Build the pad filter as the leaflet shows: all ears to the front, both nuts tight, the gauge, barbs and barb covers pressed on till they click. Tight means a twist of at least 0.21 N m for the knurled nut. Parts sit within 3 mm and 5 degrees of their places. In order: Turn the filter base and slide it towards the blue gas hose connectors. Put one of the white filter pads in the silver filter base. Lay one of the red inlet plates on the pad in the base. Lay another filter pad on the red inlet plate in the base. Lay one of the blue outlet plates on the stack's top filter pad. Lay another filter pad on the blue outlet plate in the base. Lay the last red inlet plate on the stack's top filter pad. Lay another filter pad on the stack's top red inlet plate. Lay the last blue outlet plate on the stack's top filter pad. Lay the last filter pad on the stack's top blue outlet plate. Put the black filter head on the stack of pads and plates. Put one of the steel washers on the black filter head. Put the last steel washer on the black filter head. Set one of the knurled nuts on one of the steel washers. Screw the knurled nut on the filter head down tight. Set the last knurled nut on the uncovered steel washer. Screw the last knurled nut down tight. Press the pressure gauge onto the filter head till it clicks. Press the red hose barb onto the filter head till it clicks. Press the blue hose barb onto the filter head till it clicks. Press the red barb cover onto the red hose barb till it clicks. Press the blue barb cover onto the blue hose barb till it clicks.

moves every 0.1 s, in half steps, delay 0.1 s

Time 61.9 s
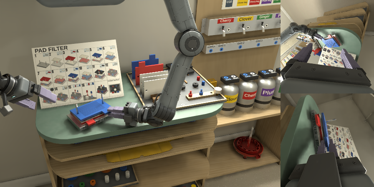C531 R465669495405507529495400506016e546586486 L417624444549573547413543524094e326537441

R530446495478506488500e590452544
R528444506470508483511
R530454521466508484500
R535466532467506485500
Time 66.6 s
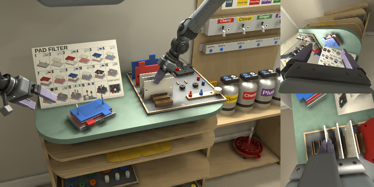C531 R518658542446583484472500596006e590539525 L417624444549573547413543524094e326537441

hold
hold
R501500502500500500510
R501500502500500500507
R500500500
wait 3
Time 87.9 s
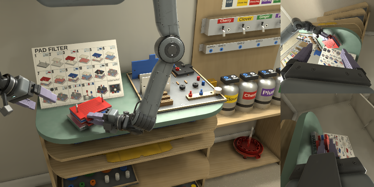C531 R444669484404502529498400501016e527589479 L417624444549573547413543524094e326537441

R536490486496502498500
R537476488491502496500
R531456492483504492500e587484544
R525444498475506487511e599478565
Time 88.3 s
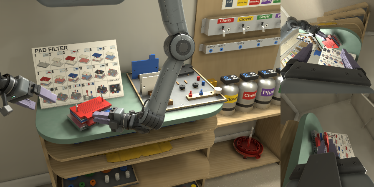C531 R451665481405506530496400506016e536588480 L417624444549573547413543524094e326537441

R529448512471508485500
R537460531469506484500
R542472547469506484500
R545480559469508484500
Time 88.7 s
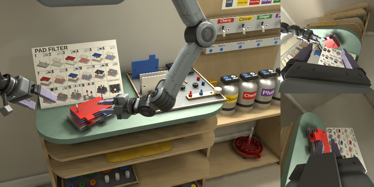C531 R458655486408524531485405529027e558581494 L417624444549573547413543524094e326537441

R546484561469508484500
R547484563469506484500
R550484563469506484500
R550484563469508484500
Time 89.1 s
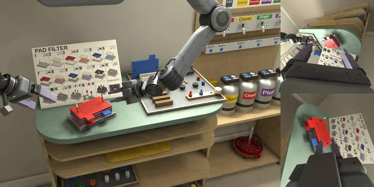C531 R469651499414543528476418552027e573570505 L417624444549573547413543524094e326537441

R549486561469508484500
R548486560470506483500
R549484561470506483500
R550484560469508484500
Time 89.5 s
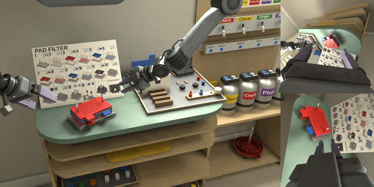C531 R480648512422559521470436571027e584555514 L417624444549573547413543524094e326537441

R550486560469508484500
R550488560469506484500
R553492564469506484500
R556498566468506483500
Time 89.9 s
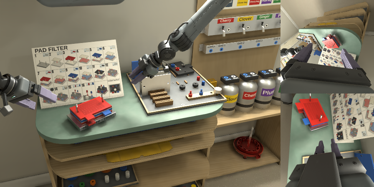C531 R492645526431572509468458585027e591541520 L417624444549573547413543524094e326537441

R561506570468506483500
R565512572469506484500
R565518572471506485500e491492534
R561522570471506485500e487500539
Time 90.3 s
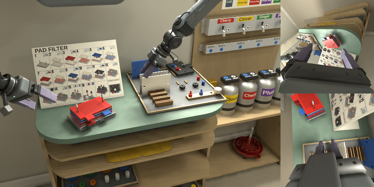C531 R506646541440580495470484594027e592533524 L417624444549573547413543524094e326537441

R547518555478504488500
R532512534486502493500
R517508515
R504504507499500498500
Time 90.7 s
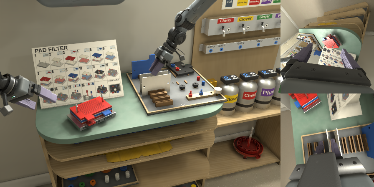C531 R515650551446583485472499596027e590534531 L417624444549573547413543524094e326537441

R501502502
hold
hold
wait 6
R500514500
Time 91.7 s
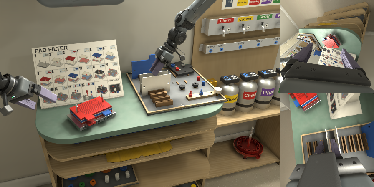C531 R515650552446583485472500596027e589534531 L417624444549573547413543524094e326537441

R500530500
R499536498
R499532498
R500518500
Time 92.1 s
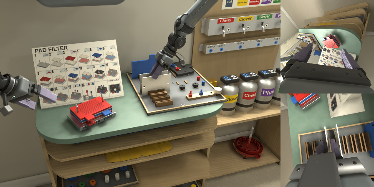C531 R515656552446583485472500596027e588537533 L417624444549573547413543524094e326537441

R500506500
hold
R500500500500500500473
hold
hold
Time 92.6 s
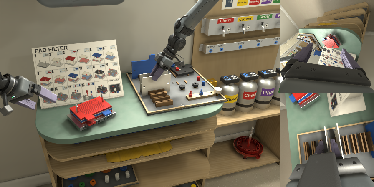C531 R515658552446583485472500596027e587539533 L417624444549573547413543524094e326537441

hold
hold
hold
hold
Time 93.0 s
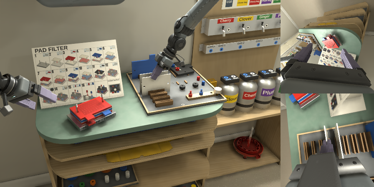C531 R515658552446583485472500596002e587539533 L417624444549573547413543524094e326537441

hold
R500484500
R501464497501500502500
R505446492509500504500
R505434485519500504500
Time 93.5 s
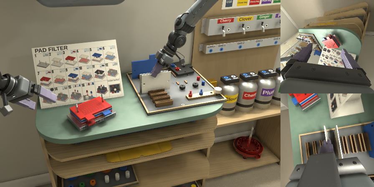C531 R515652551446583486472498596002e588536532 L417624444549573547413543524094e326537441

R507436477527500509500
R507446474534500512500
R508456471535500511500
R506462472534502512500
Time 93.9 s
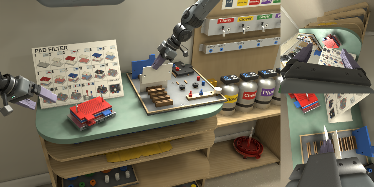C531 R517639546441581504472476593002e596524521 L417624444549573547413543524094e326537441

R503470472535500513500
R498478471536498512500
R478490466535498513500
R455498460533494515500
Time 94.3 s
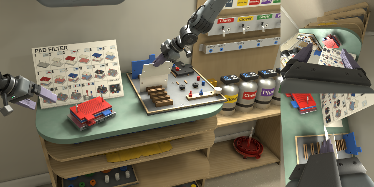C531 R517633540434572524475450583002e598517513 L417624444549573547413543524094e326537441

R434508452531492516500
R422514448531490516500
R414518448531488516500e468600513
R413518446531488516500
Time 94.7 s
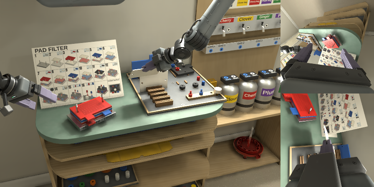C531 R502635529425556534477429566002e595530515 L417624444549573547413543524094e326537441

R413518446530488517500
R414518443530488517500
R413516446530488517500
R414516443530488517500
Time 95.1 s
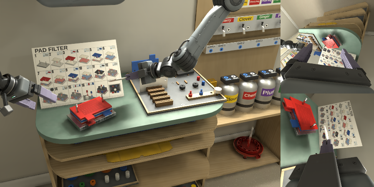C531 R482639517415537537481413545002e586552514 L417624444549573547413543524094e326537441

R416518442530488514500
R416520442530488514500e423580476
R415524445529488515500
R418532446527488516500
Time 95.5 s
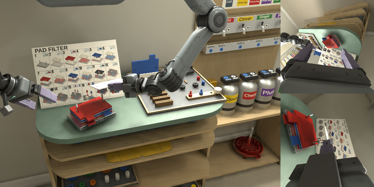C531 R463643505408518536489403522002e571571509 L417624444549573547413543524094e326537441

R423542447526490514500
R432546453524490511500
R450538466517494508500
R473528479509496504500
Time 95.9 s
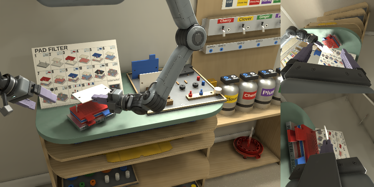C531 R447652494405502531499400503002e550585499 L417624444549573547413543524094e326537441

R489516490
hold
R500500500500500500500
hold
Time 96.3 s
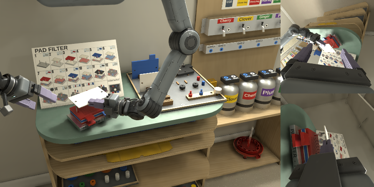C531 R445655493404500529500400500002e543588494 L417624444549573547413543524094e326537441

hold
hold
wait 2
R500506500
R501512502
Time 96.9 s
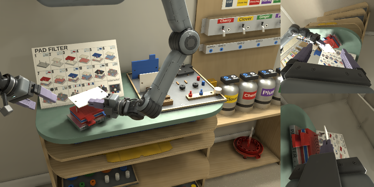C531 R445655492404500529500400500002e543588494 L417624444549573547413543524094e326537441

R500514500
R500518500
R500526500
R500528500499500498500
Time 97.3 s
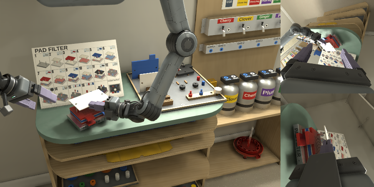C531 R445659493404500529500400500002e540589492 L417624444549573547413543524094e326537441

R498522501492500491500
R499516503484500486500
R501510502484500486500
R500506500489500490500
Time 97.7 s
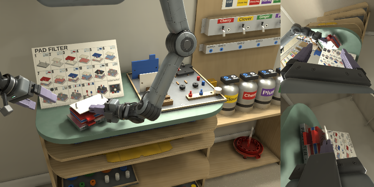C531 R445663493405509529493401508002e540589492 L417624444549573547413543524094e326537441

R500504500494500494500
hold
hold
hold
R500498500500500500510
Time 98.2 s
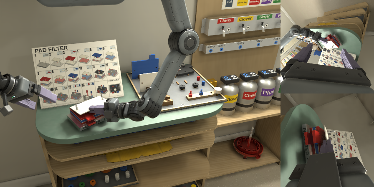C531 R445664493405513529490401512002e543588495 L417624444549573547413543524094e326537441

R500498500500500500509
R500500500
hold
hold
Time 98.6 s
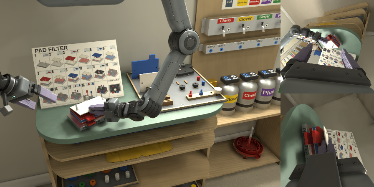C531 R445664493405514529489401512011e543588495 L417624444549573547413543524094e326537441

hold
R508498497
R520496494
R533490488
R540478484
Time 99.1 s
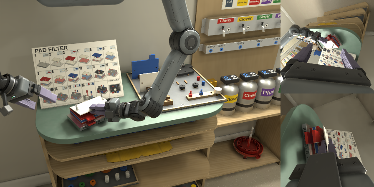C531 R446664492405513529490401512011e544587495 L417624444549573547413543524094e326537441

R545458488497502499519e551478520
R553440497492506498500
R566444515485514495500
R583464530479520492500
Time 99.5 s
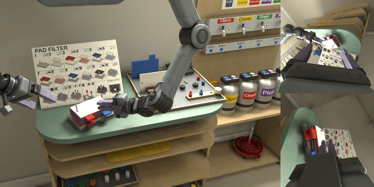C531 R456655490406515530489402515011e556582498 L417624444549573547413543524094e326537441

R593480538474522493500
R596486543474524493500
R593484545474524493500e561444513
R592482551474524493500
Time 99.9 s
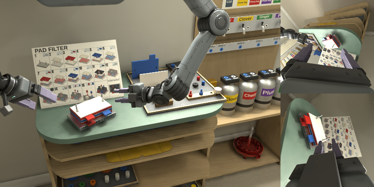C531 R476649497413528541487407535030e572571500 L417624444549573547413543524094e326537441

R590478559474524493500
R585472559475524495500
R578468566476522496500
R571466571476520496500
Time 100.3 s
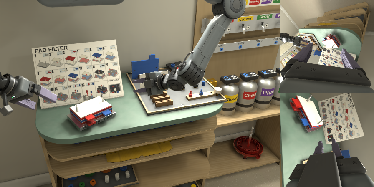C531 R496644509423541549491417555030e585556504 L417624444549573547413543524094e326537441

R562464579475518497500
R551462584473516498500
R537466591471512499500
R521474593470504498500
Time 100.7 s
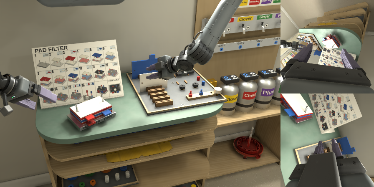C531 R510636526431553550498430571030e594536509 L417624444549573547413543524094e326537441

R511486595470496493500
R508504594469490489500
R510520593470486483500
R514530593474486478500
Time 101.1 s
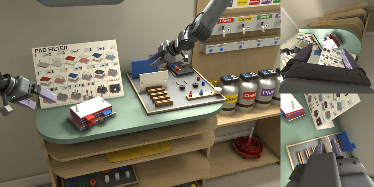C531 R514633547434566536494448585030e597522514 L417624444549573547413543524094e326537441

R518530595477486479500
R521528596478488481500
R519520600478492481500e473536562
R510512598476492485500
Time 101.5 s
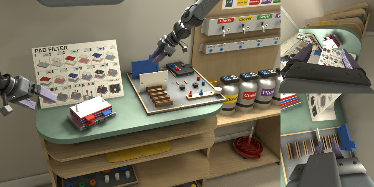C531 R518639569442580517479466592030e595527522 L417624444549573547413543524094e326537441

R501500599474492488500
R491490594471494492500
R483490589470496498500
R478500581472498504500
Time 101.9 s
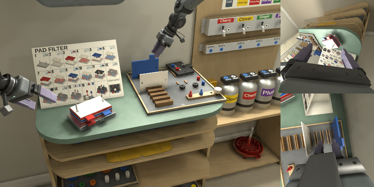C531 R519639590449586498473486595030e585535539 L417624444549573547413543524094e326537441

R481514560479498504500
R492528531489498502500
R499526510
R503514501
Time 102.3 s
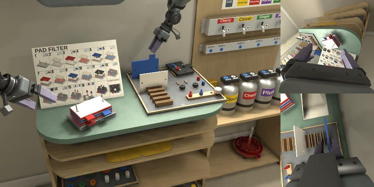C531 R515642604446583484472500596030e570541555 L417624444549573548413543524094e326537441

hold
hold
hold
hold
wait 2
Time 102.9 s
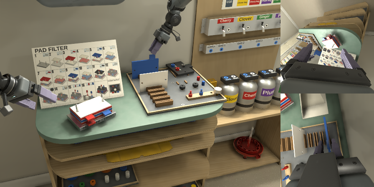C531 R515643604447583484472500596030e569542556 L417624444549573547413543524094e326537441

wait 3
R499516498
R499530498
R499536498
R498532501501502502500
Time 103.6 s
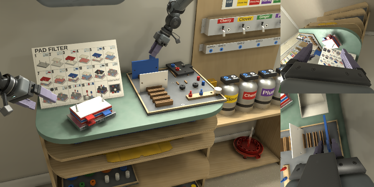C531 R515648604447583484472500596030e568544556 L417624444549573547413543524094e326537441

R500520500
R500506500500500500500
hold
R501498502500500500470
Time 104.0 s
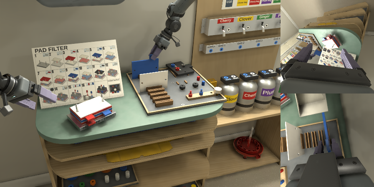C531 R515651604446583485472500596030e566546557 L417624444549573547413543524094e326537441

hold
R500500500
hold
hold
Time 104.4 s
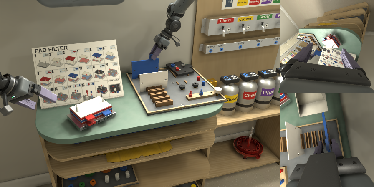C531 R515651604446583485472500596029e566546557 L417624444549573547413543524094e326537441

hold
hold
hold
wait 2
R500484500
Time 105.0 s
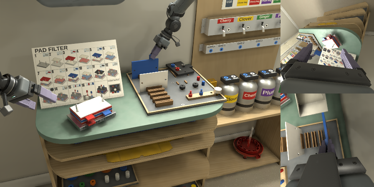C531 R515651604446583485472500596009e565546557 L417624444549573547413543524094e326537441

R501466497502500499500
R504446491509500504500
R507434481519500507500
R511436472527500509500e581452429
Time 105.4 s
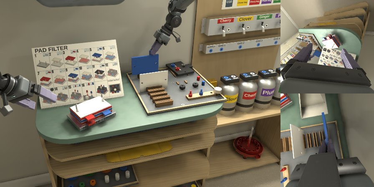C531 R516643602445583489472494596009e572543553 L417624444549573547413543524094e326537441

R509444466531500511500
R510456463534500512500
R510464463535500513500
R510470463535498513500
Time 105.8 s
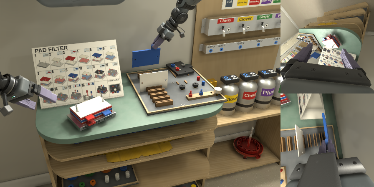C531 R518631595440579509474469591009e588533536 L417624444549573547413543524094e326537441

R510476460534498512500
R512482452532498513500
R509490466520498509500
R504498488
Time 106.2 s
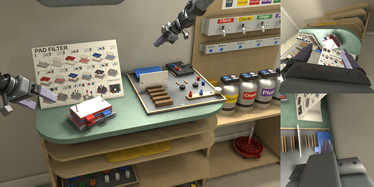C531 R520626585433570526476446581000e595524523 L417624444549573547413543524094e326537441

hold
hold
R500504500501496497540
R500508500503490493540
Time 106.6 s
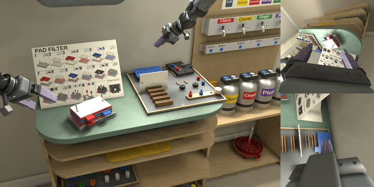C531 R520626585433569527476445580000e596523522 L417624444549573547413543524094e326537441

R501516502504482488540
R503524501504476483540
R503528501505472482535
R503528501506472480500
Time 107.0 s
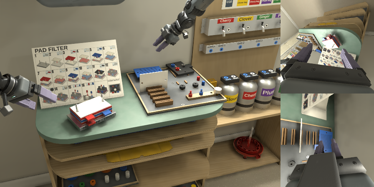C531 R521630585436575519459446573035e594525524 L417624444549573547413543524094e326537441

R503528501506472480500
R503528501504470481500
R504530502504470481500
R504528502506472480500
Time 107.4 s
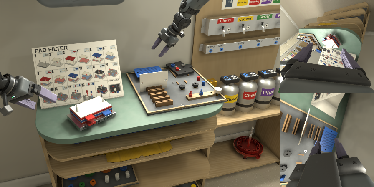C531 R521637586445583509436451559048e591530530 L417624444549573547413543524094e326537441

R504526502506472480500
R506528501506470480500
R504528502506470480500
R504528502506472480500
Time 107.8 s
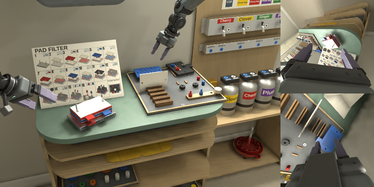C531 R522643586457590502418460540048e587534536 L417624444549573547413543524094e326537441

R505526504507472481500
R507528503504472481500
R505528504504470481500
R503526505506470480500
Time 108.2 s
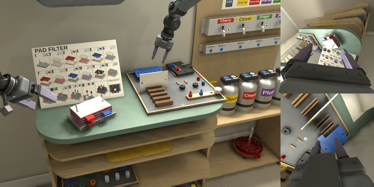C531 R523649587471596498406472520048e583537542 L417624444549573547413543524094e326537441

R505526504506472480500
R507528503506472480500
R505530504507470481500
R506530506507472481500
